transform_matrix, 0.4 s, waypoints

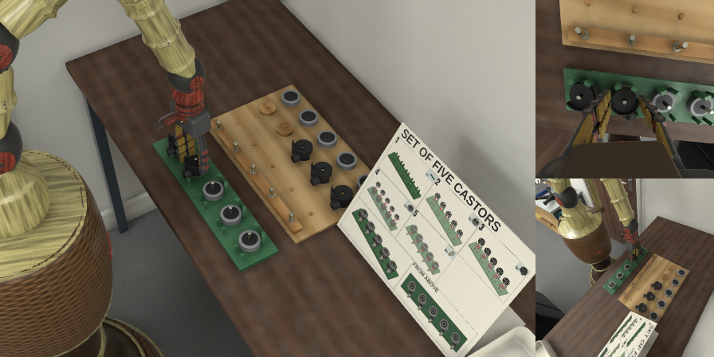R 428 192 51, -1 -1 -100, 46 -89 0, 54. Base. Camera 314 -1071 1491, 14 62 -77, 97 -23 -1
matrix: 0.890 0.457 -0.007 0.428 0.456 -0.890 -0.006 0.192 -0.009 0.002 -1.000 0.051; gripper: 0.054
base: 0.000 0.000 0.000

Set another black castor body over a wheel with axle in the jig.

matrix: 0.890 0.456 -0.008 0.428 0.456 -0.890 -0.005 0.192 -0.010 0.001 -1.000 0.050; gripper: 0.064
